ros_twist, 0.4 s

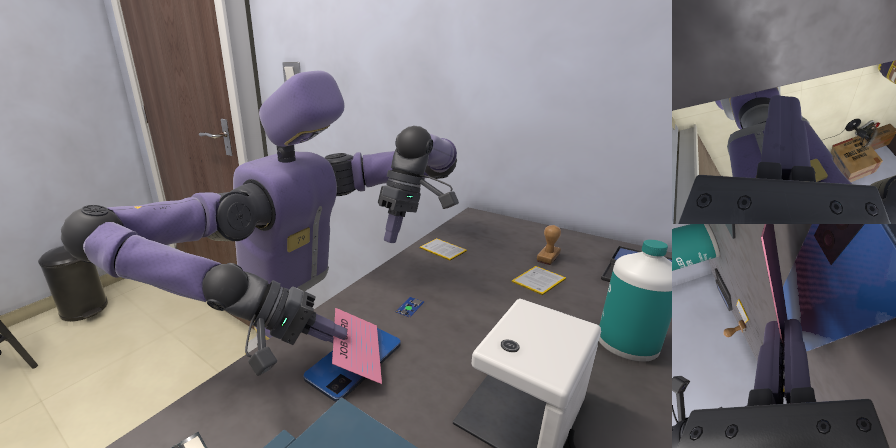R 377 -206 50, 66 56 -50, -38 -32 -87, 1. L 310 28 103, -5 -34 -94, -13 -93 34, 0. Camera 728 -564 451, -63 66 -40, 74 67 -5

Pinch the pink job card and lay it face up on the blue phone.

right_twist: {linear: {x: 0.001, y: 0.001, z: -0.007}, angular: {x: 0.00, y: 0.00, z: 0.00}}
right_gripper: {position: 0.000}
left_twist: {linear: {x: 0.000, y: 0.000, z: 0.000}, angular: {x: 0.00, y: 0.00, z: 0.00}}
left_gripper: {position: 0.000}
